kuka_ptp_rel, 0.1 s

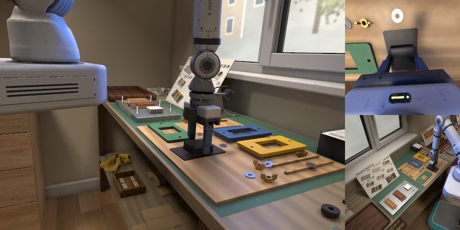R joints 34 52 127 4 2 -26, 380 -213 26, 0 0 -100, -21 -98 0, 60. Torso joints 610. Base. Camera -95 -633 270, 64 73 -24, 76 -65 5

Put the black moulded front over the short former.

PTP_REL {A1 -0.38, A2 -2.79, A3 1.27, A4 -1.43, A5 1.47, A6 1.81}
GRIP(49.8)
